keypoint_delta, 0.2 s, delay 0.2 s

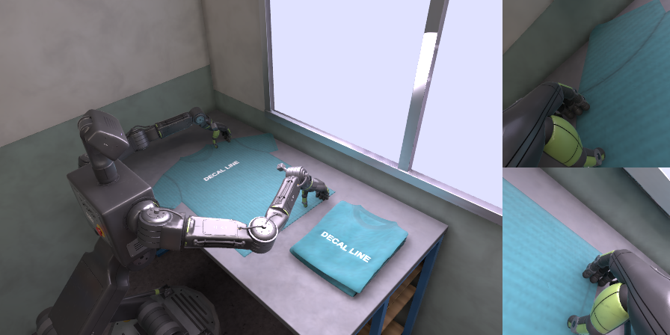R 169 1045 1149, 0 100 1, 76 -1 65, 60, tips 15 9 124, 21 84 126, 4 84 125, -12 85 122, -28 87 109. L -225 1044 1613, 1 100 0, -76 0 -65, 60, tips 15 -9 124, 21 -85 125, 4 -85 125, -12 -85 121, -28 -87 109. Base. Camera 1061, -5 60 80, 100 7 0

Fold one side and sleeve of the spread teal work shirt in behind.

R500502500503500502496501497t500501500i500500499m500501500r500500500l500500500 L501503500496500496503500502t500501500i500500500m500500500r500500500 B500500500
